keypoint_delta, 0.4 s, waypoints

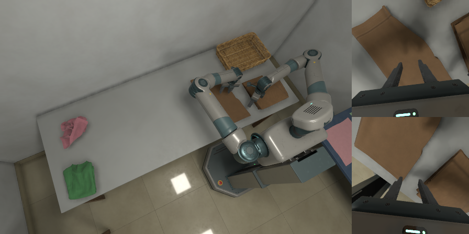R 618 1410 621, 3 99 -11, 55 7 83, 55. L 420 1409 711, -3 100 0, 100 3 5, 55. Base. Camera 1519, 3 94 33, 100 -3 0

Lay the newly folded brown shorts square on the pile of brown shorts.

R489482519514500487488500524 L448483464513498473497501524 B500500500
